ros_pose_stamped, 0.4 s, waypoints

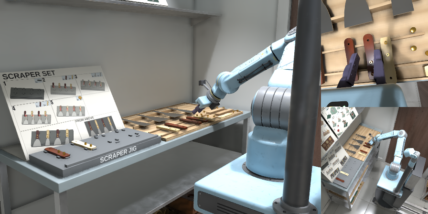R 535 -341 59, 71 1 -71, 0 -100 -1, 32. Base. Camera -248 843 363, 64 -74 -20, -76 -65 0
pose: {position: {x: 0.5350, y: -0.3407, z: 0.0594}, orientation: {x: -0.924, y: 0.002, z: -0.382, w: 0.006}}
gripper: {position: 0.0316}
base: {forward: 0.0000, left: 0.0000, turn_left: 0.000}

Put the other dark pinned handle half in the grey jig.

pose: {position: {x: 0.5336, y: -0.3391, z: 0.0306}, orientation: {x: -0.924, y: 0.002, z: -0.382, w: 0.005}}
